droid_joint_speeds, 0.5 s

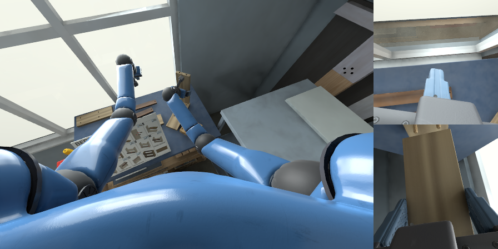R joints -32 32 69 -42 -73 -122, 699 -1 1033, 70 -32 -64, 42 91 0, 90. L joints 7 48 56 0 -74 -2, 798 308 1070, 50 7 -87, 10 -99 -2, 0. Torso joints 770. Base. Head -2 62. Camera 95 -2 1677, 47 -2 -88, -4 -100 0

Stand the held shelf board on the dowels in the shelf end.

[0.00, 0.00, -0.08, -0.02, 0.06, 0.06, 0.15, 0.00, 0.00, 0.00, 0.00, 0.00, 0.00, 1.00, 0.000, 0.000, 0.000, 0.000, 0.00, 0.00]
